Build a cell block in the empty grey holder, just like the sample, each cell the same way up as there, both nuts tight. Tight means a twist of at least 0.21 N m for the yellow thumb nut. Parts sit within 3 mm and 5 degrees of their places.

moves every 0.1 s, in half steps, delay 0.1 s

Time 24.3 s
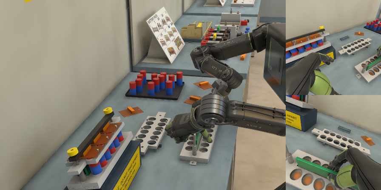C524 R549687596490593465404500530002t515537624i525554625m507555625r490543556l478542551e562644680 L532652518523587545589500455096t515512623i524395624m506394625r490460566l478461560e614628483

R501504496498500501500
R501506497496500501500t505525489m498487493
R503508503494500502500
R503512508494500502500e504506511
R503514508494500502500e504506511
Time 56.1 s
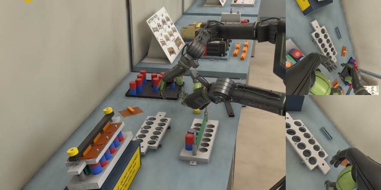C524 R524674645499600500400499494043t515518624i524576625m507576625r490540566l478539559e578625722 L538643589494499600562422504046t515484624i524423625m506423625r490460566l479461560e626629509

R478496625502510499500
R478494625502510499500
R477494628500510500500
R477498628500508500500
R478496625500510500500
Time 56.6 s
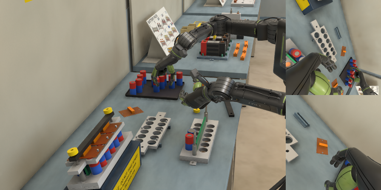C524 R517673682499600501400499504043t515518624i524576625m507576625r490540566l478539559e592623741 L538642590493499600562422504046t515484624i524423625m506423625r490460566l479461560e626629509

R478494625500510500500
R477496623501510502500e537492528
R481502609501508502500e528492520
R485510589500506500500
R492518558500504500500
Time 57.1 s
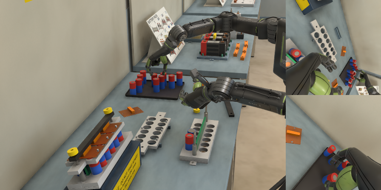C524 R510673716499600500401499513043t515518624i524576625m507576625r490540566l478539559e603622750 L538642590493500600562422504046t515484624i524423625m506423625r490460566l479461560e626629509

R496518527
R501512508
R502504499
hold
hold
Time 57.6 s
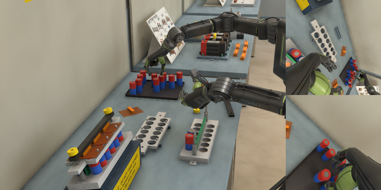C524 R509678724499600500401499514043t515518624i524576625m507576625r490540566l478539559e605623751 L538642590493500600562422504046t515484624i524423625m506423625r490460566l479461560e626629509

hold
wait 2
R503496495 L503500495
L502500493
R503496495
hold
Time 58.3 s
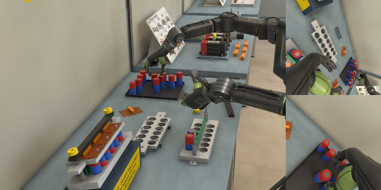C524 R509678723499600500401499514043t515518624i524576625m507576625r490540566l478539559e604623751 L538643589493500600562422504046t515484624i524423625m506423625r490460566l479461560e626629509

hold
R502502499
R504508499
R504516499500502500500
R504524501
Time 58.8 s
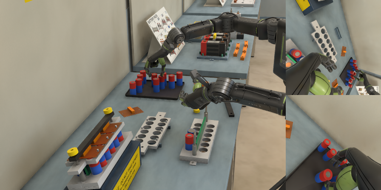C524 R509679723499600500401499514043t515518624i524576625m507576625r490540566l478539559e604623750 L538643589493500600562422504046t515484624i524423625m506423625r490460566l479461560e626629509

R503526501
R503526501t500506500i500495500m500494500
R504520499t500512500i500489500m500488500
R504510499t500512500i500489500m500488500
R502502499t500509500i500490500m500494500
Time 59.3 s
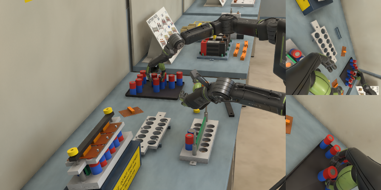C524 R509686723499600500401499515029t515525624i524569625m507568626r490540566l478539559e604625750 L538643589493500600562422504046t515484624i524423625m506423625r490460566l479461560e626629509

R502500499t500500499i499500500m500498499
Rt501512496i499496498m499493497r500500499l501500499
Rt502524492i498491497m499488495r500500497l501500497
Rt503532488i498486495m499485493
R504496499m500485494r500500497
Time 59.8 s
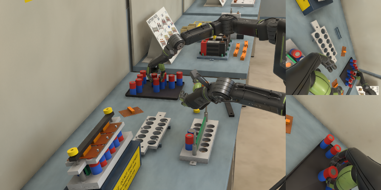C524 R509686723499600500401499515024t515527624i524566625m506566625r490540564l479539558e604626750 L538643589493500600562422504046t515484624i524423625m506423625r490460566l479461560e626629509

R502482499i498485495m500484493r500500497l501500498
R502462499l501501498
R502430499r500500497l501501498
R503408497498502501500r500500497l500500498
R507404483492502496500
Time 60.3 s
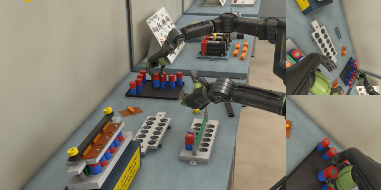C524 R509676724499600500401499515024t515528624i524566625m507566625r490540560l479540554e605624751 L538643589493500600562422504046t515484624i524423625m506423625r490460566l479461560e626629509

R510416467485506492500i498486496m499485494r500501497l500500498e488474496
R515440444473510488500
R522460425463514485500t502529489l500501499
R526472413458514480500
R527474409456516481500t502527490i498486496r500501499l500501499
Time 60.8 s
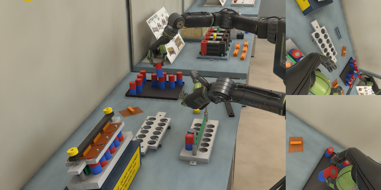C524 R513661712507598481403511522024t515528624i524566625m506566625r490541557l479540552e603619750 L538643589493500600562422504046t515484624i524423625m506423625r490460566l479461560e626629509

R529476408454516482500
R529478410453516480500
R529476410453516480500t502526491i498487496m499486495r499501499l500501499
R529478408455516479500
R529480408456518481500e492504494
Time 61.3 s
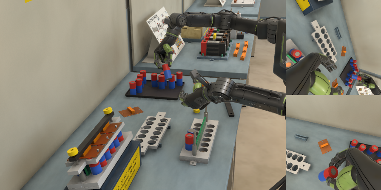C524 R521654683518576437412541525024t515528624i524566625m506567625r490542556l478541551e600620748 L538643589493500600562422504046t515484624i524423625m506423625r490460566l479461560e626629509

R529480408454518482500r500501500e494504496
R529480410454516482500t503525491
R531482408453516480500i498488496 L503496503
R531482408453516480500 L501498516
R531480408454516482500 L499498534
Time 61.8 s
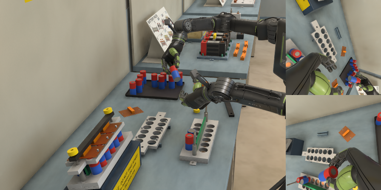C524 R528648657516539409426565514024t515528624i523566625m505566625r490543556l478542550e599623747 L538642590493499600562422504046t515484624i524423625m506423625r490460566l479461560e626629509

R531482410456516481500 L499498561
R529484417458516482500 L497498581
R523486436468512487500t502526491i499487496 L499498572
R516490459480508492500e491504492 L501496548
R508494480491504497500e494498496 L503496522
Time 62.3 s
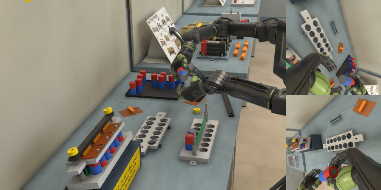C524 R534643636507503400437578498024t515528624i524566625m505566625r490543556l478542550e596628744 L537643606494499600562422504046t515484624i524423625m506423625r490460566l479461560e618628514

hold
R504498499
L502498499
hold
L502500506500498500500
L500500513
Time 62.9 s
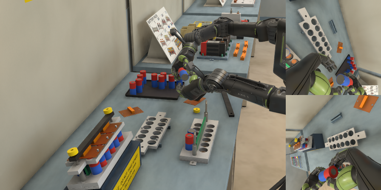C524 R535642634506500400438578497024t515528624i524566625m505566625r490543556l478542550e595628743 L537642608493499600562422504046t515484624i524423625m506423625r490460566l479461560e617628515

L500498525500498500500
L499500534
L500500538500498500500
L499498534t500494500i500506500m500506500
L500498525t500488500i500512500m500512500
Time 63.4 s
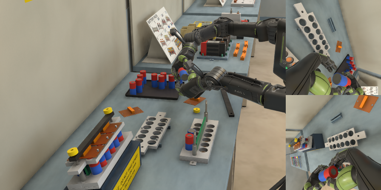C524 R535642635506501400438578497024t515528624i524566625m505566625r490543556l478542550e595628743 L536643615492499600562422505046t515484624i524423625m506423625r490460566l479461560e613626518

L501498516i500512500m500512500
Lt500490500
Lt500503500i500505500m500501500
Lt501490497i499505498m500506497r500500499l500499499
Lt502477493i498510497m500512495r500500497l501500497
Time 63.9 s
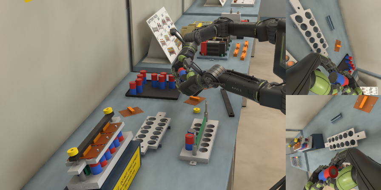C524 R535642635506501400438578497024t515528624i524566625m505566625r490543556l478542550e595628743 L536643619491499600562422505027t515475625i524434626m506433626r490460566l479461560e611626520

Lt503471491i498511496m499513495
Rt501519494i498490497m501489496 Lt502478493i499509497m499510496r500500497l501499497
Rt500507499i499497499m500496499 Lt502478493i499511497m499511496r500500497l501499497
Rt500499500i500501500m500501500 Lt502477493m500512496
Rt500497500i500503500m499503500 Lr500500497l500500498
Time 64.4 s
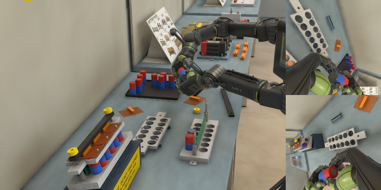C524 R535642635506501400438578497024t515528624i524566625m506567625r490543556l478542550e595628743 L536643619491499600562422505024t515473624i524435625m506434625r490460562l479460556e611626520

Rt500496500i500505500m500505500 Lt502476492i498512496m500513495r500500497l500500498
Rt500490500i500510500m500509500r500498503l500499503
Rt501492500i500507500m501508499r500497504 Lt502477492r500499498l500499498
Rt501495500i500504500m501504499r500499505l501498506
Rm501500500r500499503l500499503
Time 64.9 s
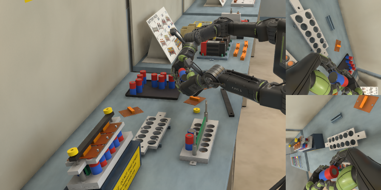C524 R535642635506500400438578496043t514518624i524576625m505576626r490541558l478541553e595628743 L536643619491499600562422505024t515473624i524436625m506434625r490460558l479460553e611626520

Rr500500502l501498503 Lt503476492r499499499l500499499
Rr500500502l501499503 Lt503475492i497512496
Rr500500502 Li497513496
Rr500500502 Lr500499499
Rr500500502l500500501 Lt503474491m500514495
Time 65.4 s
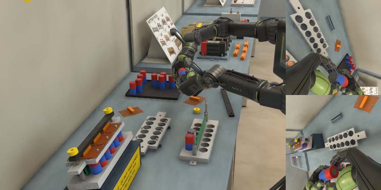C524 R535642635506500400438578496044t515517624i524576625m506576625r490541563l479539558e595628743 L536643619491499600562422505024t515474624i523435625m506434625r490458557l478458551e611625520

R503498501r500500502l500500501 Lr500499499
R502498512r500500502 L503496495t503473491
R499498528 L504496488i498514495m499514494e506498494
R494500551503498503500 L504498482499502503500e510500491
R485502568510496505500 L505500477494506506500
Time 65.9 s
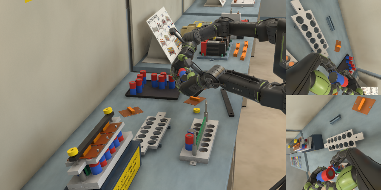C524 R534643639506501400438578497044t515517624i524576625m506576625r490541566l479539559e597628745 L536643618491500600562422505024t515473624i523435625m506434625r490457556l478458551e611625520

R468510576524490509500 L505504477483512512500t503474491i498513496m500513495
R455514574535486516500 L506504481474520517500
R445520571542484518500 L505506484467526521500
R441522570544484519500 L506508485464528525500
R441520570547484520500 L509508489464528526500
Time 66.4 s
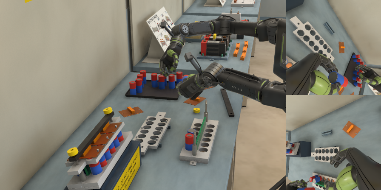C524 R523648659515529406429569510044t515517624i524576625m506576625r490541566l479539559e599627746 L537646613506521598574433510024t515473624i523435625m506434625r490457556l478458551e612624519

R443520569547484520500e468478475 L510508491463528527500
R443522569547482522500 L510508491462528525500t502475492
R443522569547482522500 L509508489464528525500
R444524567547484520500 L509508489464528525500
R444524565547484520500 L511508490462528525500e492474509
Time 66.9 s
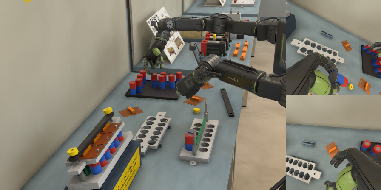C524 R507656680519569430415547522044t515517624i524576625m506576625r490541566l479539559e591622740 L539650609521556580590456507024t515474624i523435625m506434625r490457556l478458551e609620521

R444526565547484522500 L512508492462528525500e491468511
R444524565547484522500 L512510492464528525500
R444526567547484522500 L512510492464528525500
R444526565547484522500 L512508492464528526500
R445528562547484522500 L514510491462528525500
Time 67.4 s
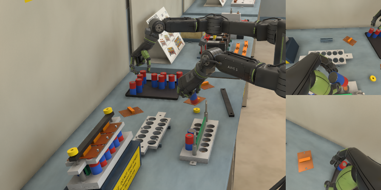C524 R491665700512594468405520523044t515517624i524576625m506576625r490541566l479539559e584621731 L542654606521585549598479494024t515474624i523435625m506434625r490457556l478458551e607613524

R450530559545484521500 L514512491462528525500
R460538545535488518500e483508474 L514512491464528525500
R474544530523492513500 L515512493464526525500
R489538512 L513516494468524523500
R499530503 L513528494471522520500
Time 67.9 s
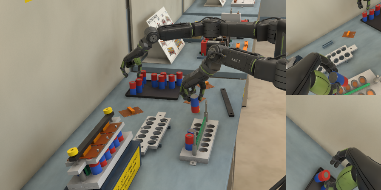C524 R480676714501600499401501515044t515517624i524576625m506576625r490541566l479539559e579623725 L544659603507599513596496473024t515474624i523435625m506434625r490457556l478458551e606608526

R501512497501500502500 L509540495481516513500
L507554496490508508500
R503496497 L505564496e494530502
L504564499e493530504
L502548499
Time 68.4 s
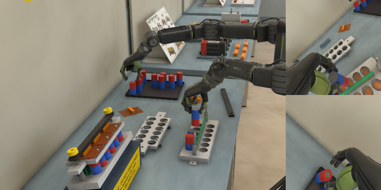C524 R479679714500600499401500515044t515517624i524576625m506576625r490541566l479539559e579625725 L545671602499600499593500464024t515474624i523435625m506434625r490457556l478458551e605611527

L502528499
L504512499
hold
hold
hold
hold
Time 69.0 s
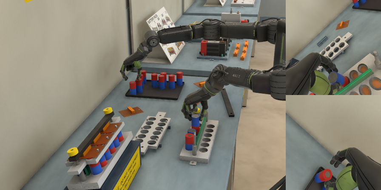C524 R479679714500600499401500515044t515517624i524576625m506576625r490541566l479539559e579625725 L545679602500600500593500464024t515474624i523435625m506434625r490457556l478458551e604616527

hold
L501496497
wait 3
R503504497 L502498499
R506512498 L502502499
R506522498502500499500 L503506501501502502500
R506530498t500506500i500494500m500494500 L504508501
R505526496t500512500i500488500m500488500 L504508501
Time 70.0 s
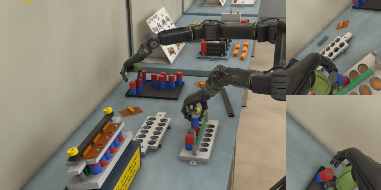C524 R479681714500600499401500515044t515517624i524576625m506576625r490541566l479539559e579626724 L545680602499600500593500464024t515474624i523435625m506434625r490457556l478458551e604616527

R504516499m500488500 L502508499
Rt500510500i500495500m500494500 L502512499
Rt500500499m500498499 L504514499
Rt501512497i499495499m500493497r500500499l500501499 L504512499
Rt502523492i498488496m499487494r500500497l501500498 L502508499
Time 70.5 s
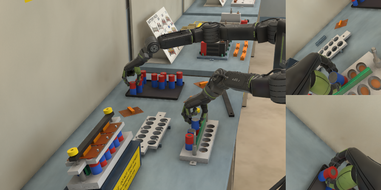C524 R480686714500600500401500515027t515526625i524567626m506567626r490541566l479539559e579628724 L545684602499600500593501463024t515474624i523435625m506434625r490457556l478458551e604619527

R504498499t503532488i498484495m499483493l501500497 L502504499
R504496499r500500497l501500497
R504486499r500500497
R504470499l500500498
R503446497501500502500r500500497l500500498
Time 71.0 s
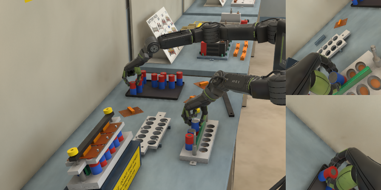C524 R480686714500600500401500515024t515527624i524565625m506566625r490540562l479539556e579628724 L545685602499600500593501463024t515474624i523435625m506434625r490457556l478458551e604620527

R503426497t503529489l500501498
R503416497t502527490m500484494r500501497l500501498 Lt501476492i499512496m500512495
R504420499t502526491i498486496m500485494r500501497l500501498
R506440498i498487496l500501498e494472496
R503462497t502525491m500486494r500501498e496480495
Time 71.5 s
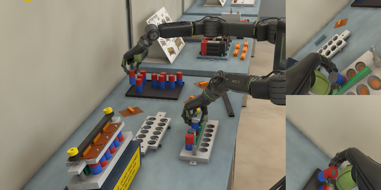C524 R480668714499600500401499515024t515527624i524565625m506566626r490541558l479540553e580621726 L545685602499600500593501463024t514474624i524436625m506434625r490457556l478458551e604620527

R503480497t502524492i498488496l500501499
R504492499t502523492r499501499
Rr499501499
Rm499487495
hold
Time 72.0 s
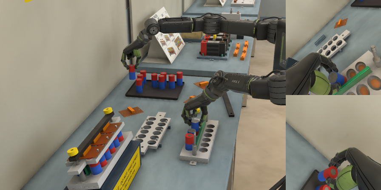C524 R480664714499600500401499515024t515527624i524565625m507566626r490542556l478541551e580618726 L545685602499600500593501463024t514474624i524436625m506434625r490457556l478458551e604620527

hold
Lt501487497i499506498m500506498
Rt502525492m499486495 Lt500501500i500501500m500501500
Lt500502500i500498500m500498500
Lt500504500i500496500m500496500
Lt500505500i500492500m500493500r500501502l500501501
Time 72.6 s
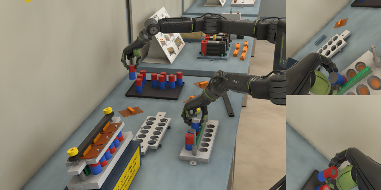C524 R480664714499600500401499515024t515527624i524565625m506566626r490543556l478541551e580618726 L545685602499600500593501463028t514476624i524434625m506433626r490457556l478458551e604620527

Lt501505500r500503503l500500503
Lt501502500m500497500r500502506l500501503
Li499499500r500501504l501503504
Lt500499500r500500503l501502505
Rt502524492m500487494 Lr500500502l500500503
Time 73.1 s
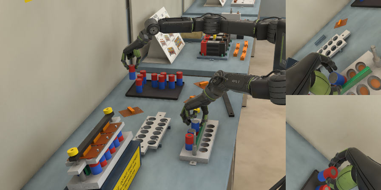C524 R480664714499600500401499515024t515527624i524565625m506566626r490543556l478541551e580618726 L545685602499600500593501463038t515480624i524427625m506427626r490460561l478461555e604619527

R507496489 Lt500499500r500500502l500499503
R515496476 L503496497r500500502l500500502
R529494453 L503490497r500500502
R542492423500502500500 L504482499r500500502
R554492402 L501466497502498499500r500500502
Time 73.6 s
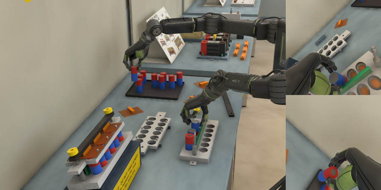C524 R483664707499600500401499515024t516527624i524565625m506566625r490543556l478541551e581618728 L545684602499600500593501463037t515479624i523427625m506427626r490460564l478461559e604619527

R559494390e499490498 L500450494506496498500e501490502
R560494388e489488485 L496446487512492492500t500504500i500495500m500496500e511472488
R559494386499502498500e486490477 L492454477520486485500
R562496387 L486460469527480480500i500496500
R560494388 L484464465533474479500
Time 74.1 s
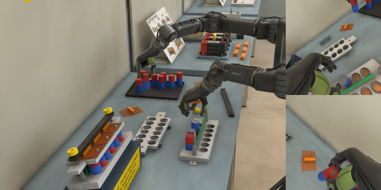C524 R499663677499600500401499517024t516527624i524565625m506566625r490543556l478541551e581616727 L544673599506599511596497471044t515482624i524423625m506424626r490460566l478461559e607614524

R559492386500502500500 L484468463536472475500
R562494387 L486470463536474475500
R560494388e470494434 L486472463536474475500
R560494388e472488429 L486472463536472475500
R560492390 L484472465536472475500e515516487
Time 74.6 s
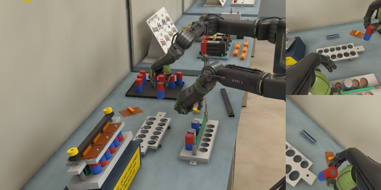C524 R514662647499600500402499518024t516527624i524565625m506566625r490543556l478541551e574616715 L539664591520586546598481492045t515483624i524423625m506423626r490460566l478461559e612617518

R560494390502502499500 L486474465536474474500e511510488
R558492388 L484470465536474475500e510508491
R560498390 L487478466536472475500e508522493
R560494390 L489474466536472475500e508522493
R559492390498502501500e499504395 L489470468536474475500e508512493
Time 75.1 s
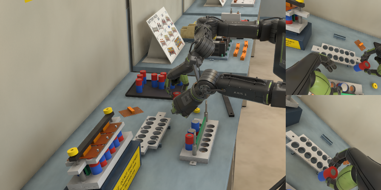C524 R530661617499600501402499519024t516527624i524565625m506566625r490543556l478541551e568613691 L535656582522559577591459506045t515483624i524423625m506423626r490460566l478461559e616621515

R557502399e506514397 L489476468534474474500
R551508412 L488474470534472474500
R536520438 L489470472536472475500
R521544468 L489474472536474475500
R509558489 L489476474534474476500
